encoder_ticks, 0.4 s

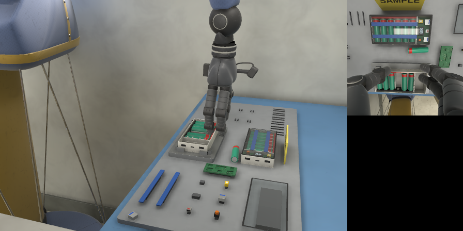R joints 106 36 -124 111 -60 4 -97, 706 -185 89, 1 3 -100, -17 -98 -3, 70, tips 0 -47 175, 15 45 177, -15 46 177. Torso joints 729. Base. Camera 739 -1049 433, -17 92 -36, 98 18 0
3255,2452,632,3313,1361,2088,939,70,0,-47,175,15,45,177,-15,46,177,729,0,0,2048

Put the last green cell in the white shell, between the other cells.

3254,2462,620,3267,1350,2098,907,70,0,-47,175,15,45,177,-15,45,177,729,0,0,2048
